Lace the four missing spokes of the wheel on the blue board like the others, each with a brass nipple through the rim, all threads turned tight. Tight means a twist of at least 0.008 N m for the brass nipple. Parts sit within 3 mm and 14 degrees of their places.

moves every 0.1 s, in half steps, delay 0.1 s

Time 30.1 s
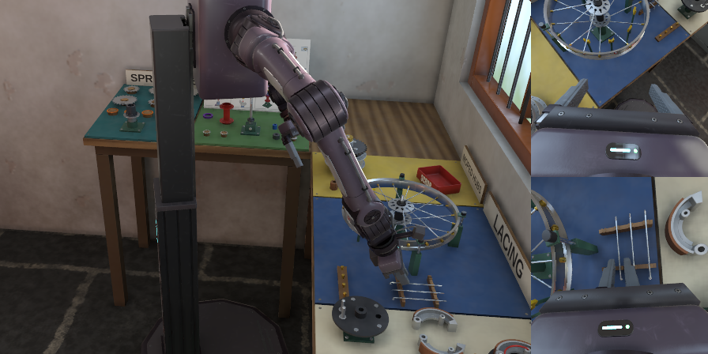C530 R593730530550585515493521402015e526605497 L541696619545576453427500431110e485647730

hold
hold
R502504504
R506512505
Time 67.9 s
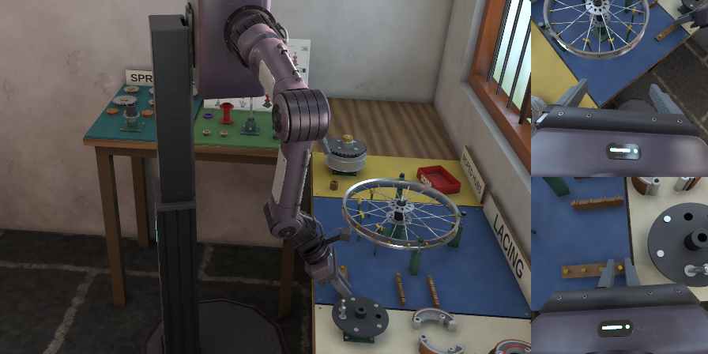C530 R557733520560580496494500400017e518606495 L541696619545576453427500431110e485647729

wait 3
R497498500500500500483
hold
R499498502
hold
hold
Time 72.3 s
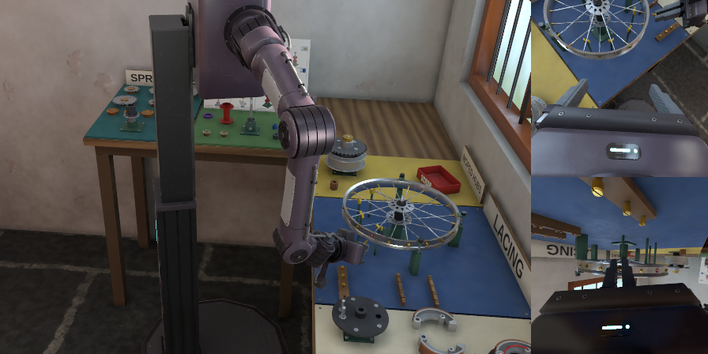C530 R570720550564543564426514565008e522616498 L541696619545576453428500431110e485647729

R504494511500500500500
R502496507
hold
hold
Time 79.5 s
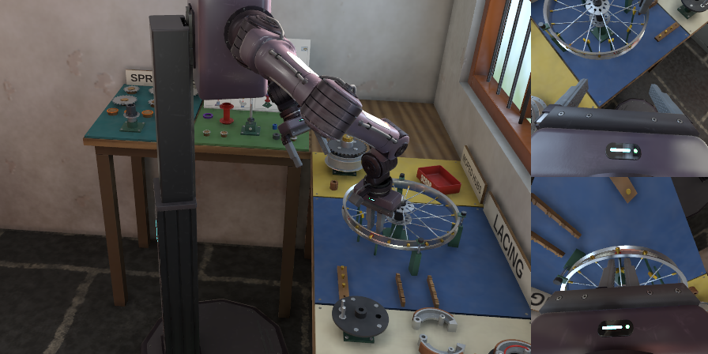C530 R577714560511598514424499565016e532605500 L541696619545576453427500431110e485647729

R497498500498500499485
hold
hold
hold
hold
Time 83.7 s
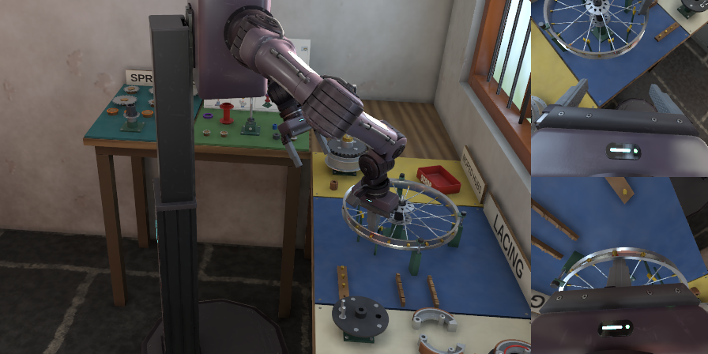C530 R576715561511599513425500566000e533605501 L541696619545576453427500431110e485647729

R513502490501486498500
R515502487498486499500
R514498488498486499500
R513492490500486500500
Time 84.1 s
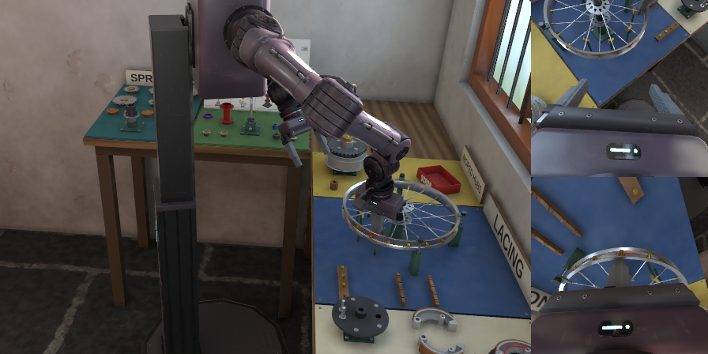C530 R579715559510598514418500558000e533605501 L541696619545576453428500431110e485647729

R511490493500490500500
hold
R499494502
hold
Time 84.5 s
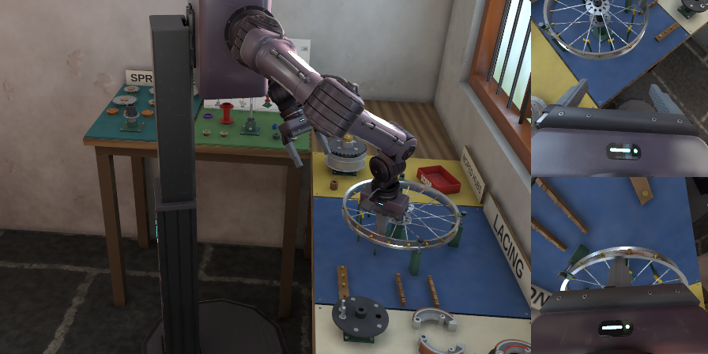C530 R581714557509598515416500554000e533604501 L541696619545576453427500431110e485647729

hold
R482500514500516500500
R466502524500532500500
R473506519498524499500
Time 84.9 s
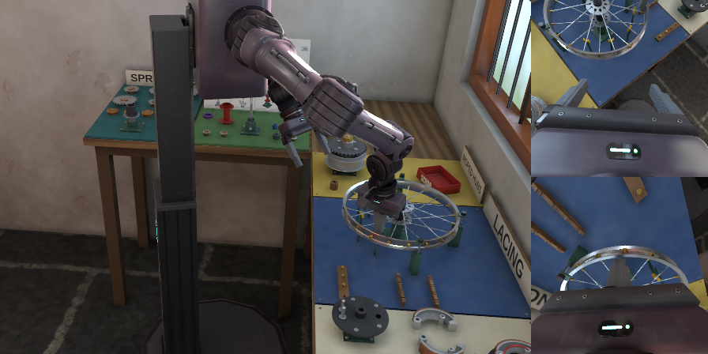C530 R578714560511598514423500564000e532605500 L541696619545576453427500431110e485647729

R489510507
R502508497500494500500
R510502490500488500500
R514502488500486500500
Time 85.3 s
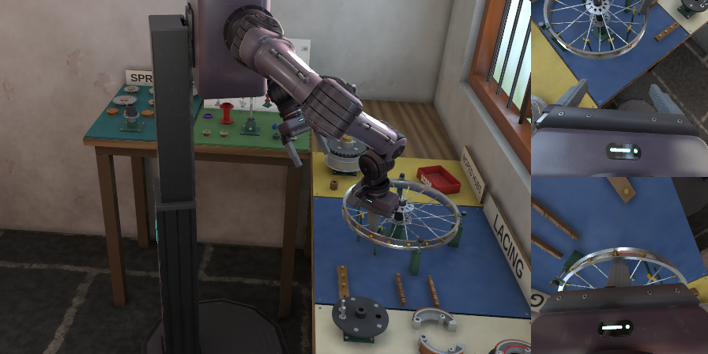C530 R577715560511598513423500563000e533605501 L541696620545576453427500431110e485647729

R514502488500488500500
R508496493
R497492500500500500500
R487492510500510500500
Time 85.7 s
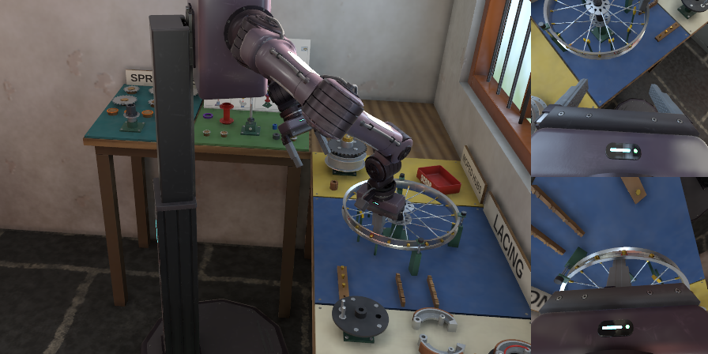C530 R579715559510598514420500560000e532605501 L541696619545576453428500431110e485647729

R481496515498518499500
R483502512498514499500
R492508504500504500500
R502508497500494500500
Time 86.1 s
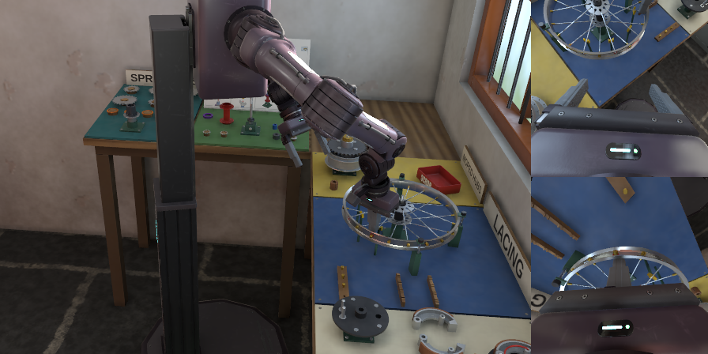C530 R577715561512599513425500566000e532605501 L541696619545576453427500431110e485647729

R509502492500488500500
R513502490500486500500
R513502490500488500500
R506496495
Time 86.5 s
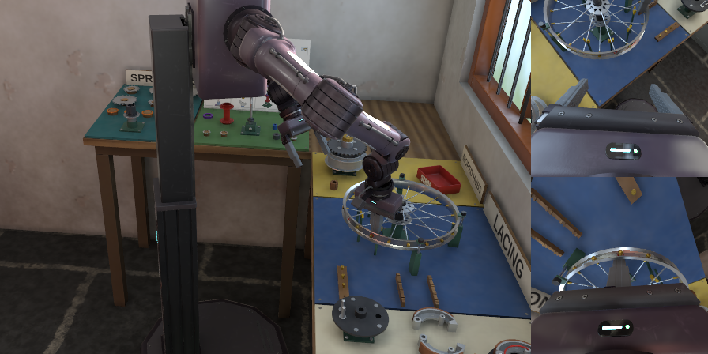C530 R578715559510599514420499559000e533605501 L541696619545576453428500431110e485647729

R501492498500502497500
R488492509501510498500
R479496514500518500500
R483502512
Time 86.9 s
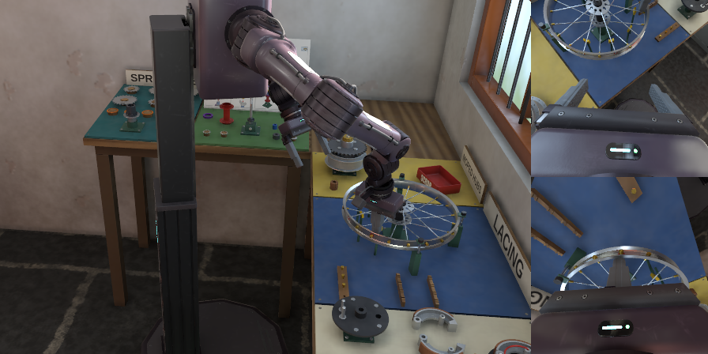C530 R577714560511598513424500565000e532605500 L541696619545576453427500431110e485647729

R494508505
R504508495500496500500
R509502492500488500500
R515502487498486499500
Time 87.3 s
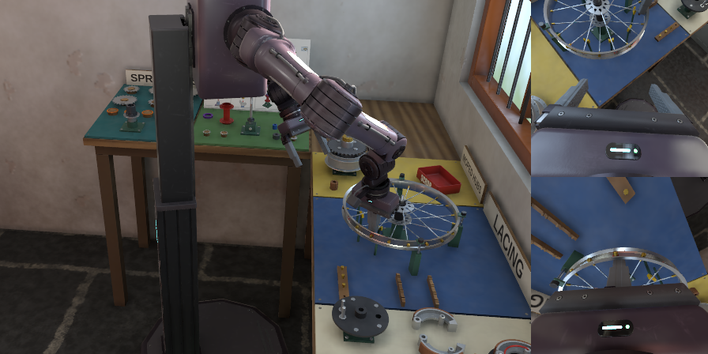C530 R577715560511598514422500563000e532605501 L541696620545576453428500431110e485647729

R517502488498486499500
R516496489498486499500
R516490489501488498500
R506490495501492498500
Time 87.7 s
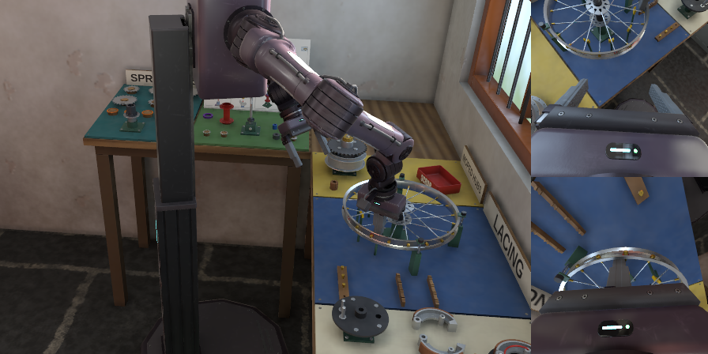C530 R581715558509598515416500555000e532605501 L541696619545576453428500431110e485647729

hold
hold
R499496502
R499498502500500500513
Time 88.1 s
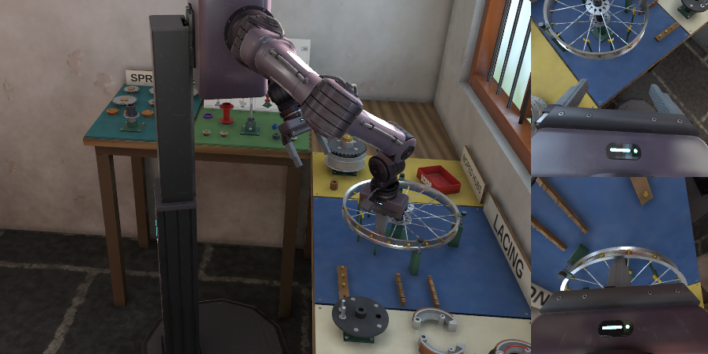C530 R581714557510598515416500554000e532605500 L541696619545576453427500431110e485647729

hold
hold
R499498502
hold
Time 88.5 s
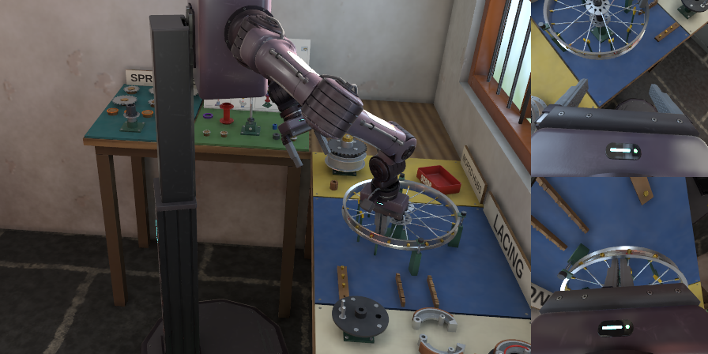C530 R581714557510598515416500554013e532605500 L541696619545576453428500431110e485647729

hold
R496498502498502499500
R489498507495510496500
R483496512491518493500
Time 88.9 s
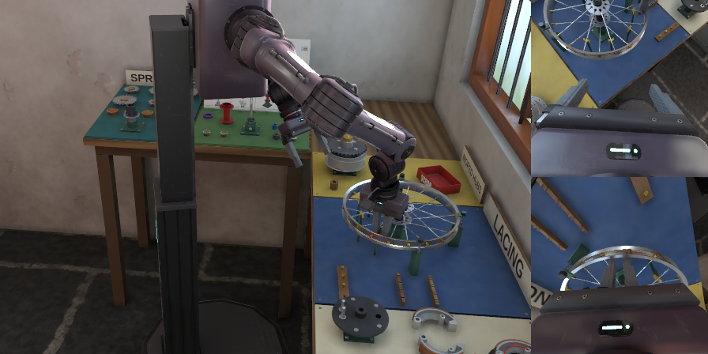C530 R580714558511599513417502556013e532605500 L541696619545576453427500431110e485647729

R482498514485520491500
R483504512483516492500
R489508507489510494500e523504516
R498508503494504495500e515502509
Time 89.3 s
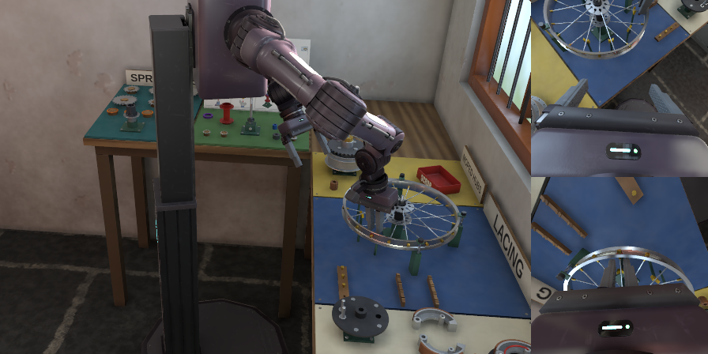C530 R577715560517598501425512565013e536606503 L541696619545576453428500431110e485647729

R500508500
R497510498
hold
hold
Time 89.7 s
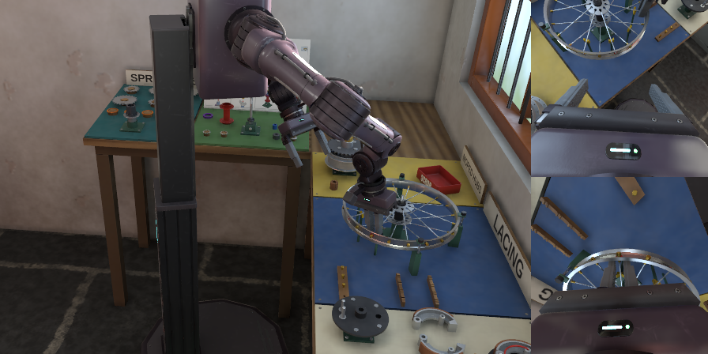C530 R578717560519598500425514565013e536607503 L541696619545576453427500431110e485647729

hold
R499498502500500500495
hold
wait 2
R496498502500500500497
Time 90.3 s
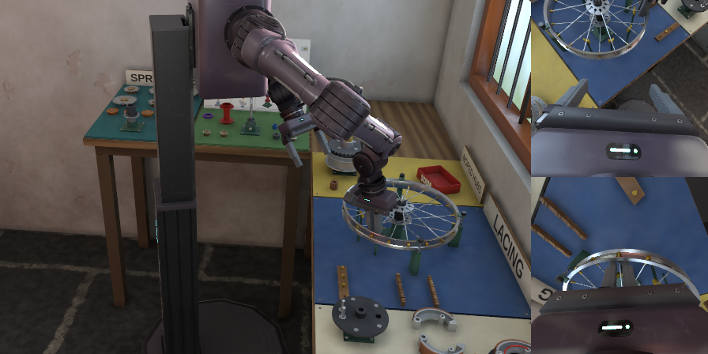C530 R578717560518598500425514565006e536607503 L541696619545576453427500431110e485647729

hold
R499498502502500501500
R499498502509496512500
R496498502518494522500
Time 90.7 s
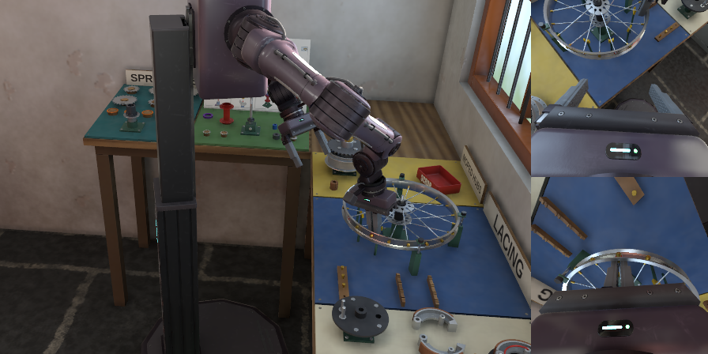C530 R578717560517599502425512565004e536607503 L541696619545576453427500431110e485647729

R496498502522494527504
R497498500524492528500
R496498502524492528500
R496498502524494528500
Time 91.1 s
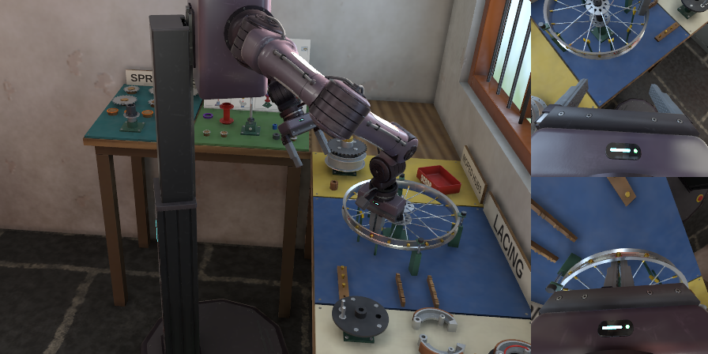C530 R578717560496598519422485560004e537606504 L541696619545576453428500431110e485647729

R496498502522494530500
R496498502522492530500
R496498502520492526500
R496498502518494522500
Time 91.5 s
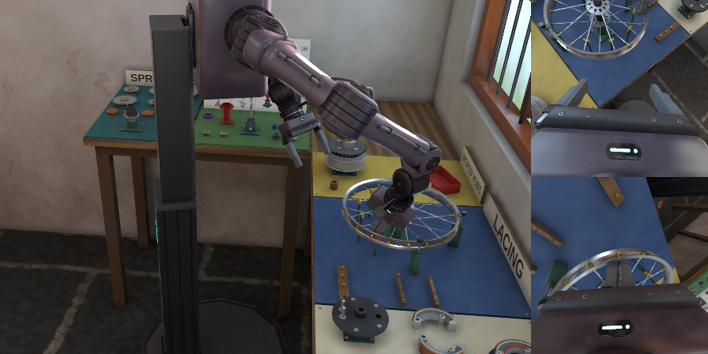C530 R577717560473589536425457551004e543609509 L541696619545576453428500431110e485647729

R496498502510496513500
R497498500502498501500
R497500500491502488500
R497500500483506479500
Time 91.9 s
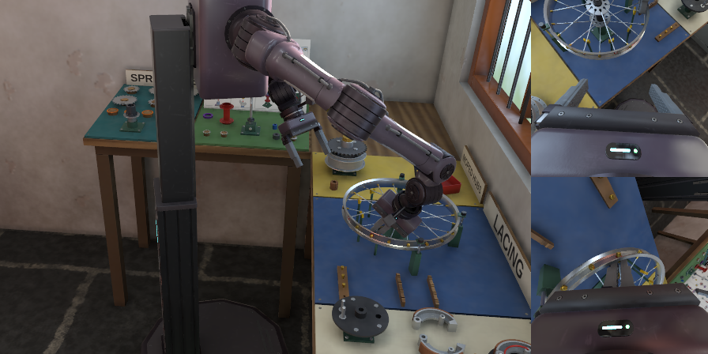C530 R577717560469587539427452548004e544610509 L541696619545576453427500431110e485647729

R499498502480506477500
R500498500482506478500
R500498500489504484500
hold
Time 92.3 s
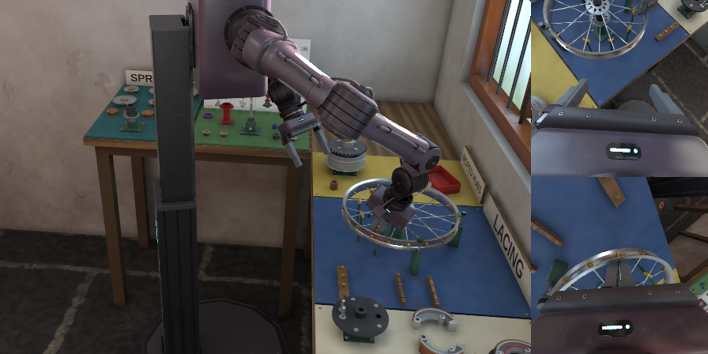C530 R577717560483594529423469556004e539608505 L541696619545576453427500431110e485647729

hold
R498498503500500500513
hold
hold
R497498500
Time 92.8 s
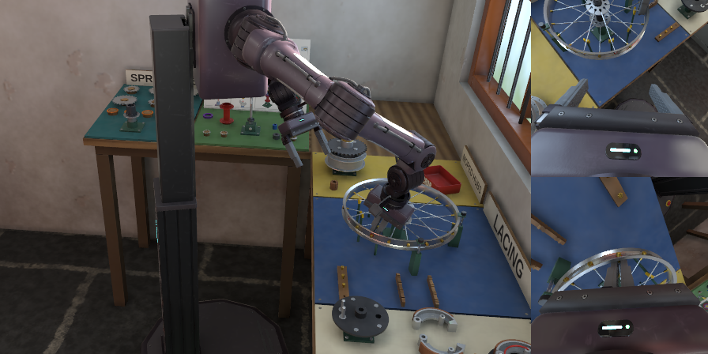C530 R578717560484595528423470556004e539608505 L541696619545576453427500431110e485647729

hold
hold
R499494502
R497474500499504502500
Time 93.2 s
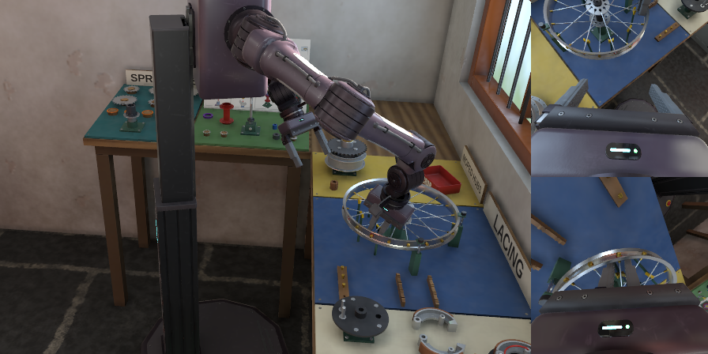C530 R577717560484595528423470556017e539607505 L541696619545576453427500431110e485647729

R496452499499512502500
R491454493494534501500
R487466487492556501500
R484476485490568503500
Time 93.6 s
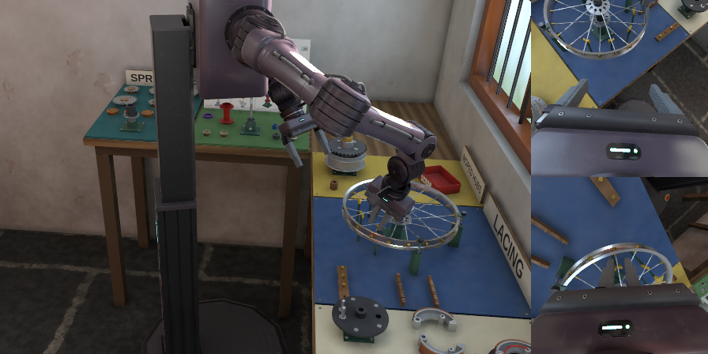C530 R577708559488595528435471570017e532603500 L541696619545576453427500431110e485647729

R487478485490572503500
R487482485492572504500
R487484485495572504500
R485488483498572503500
